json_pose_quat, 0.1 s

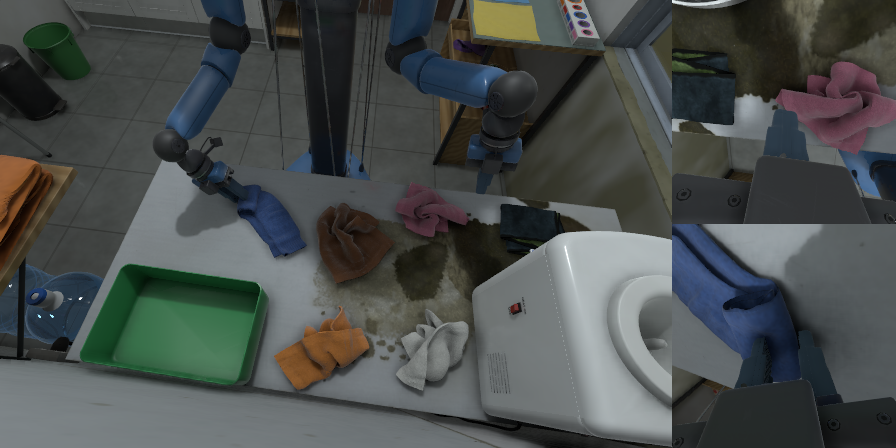R 386 -184 777, -1 50 -87, 3 -87 -50, 28. L 375 432 953, 18 17 -97, -15 -97 -20, 0. Base. Camera 823 145 1540, -45 -5 -89, -14 99 2
{"right": {"position": [0.386, -0.184, 0.777], "rotation": [0.257, -0.966, -0.018, 0.003], "gripper": 0.028}, "left": {"position": [0.375, 0.432, 0.953], "rotation": [0.096, -0.988, 0.086, -0.083], "gripper": 0.000}, "base": [0.000, 0.000, 0.000]}

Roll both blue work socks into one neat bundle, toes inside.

{"right": {"position": [0.386, -0.183, 0.777], "gripper": 0.018}}
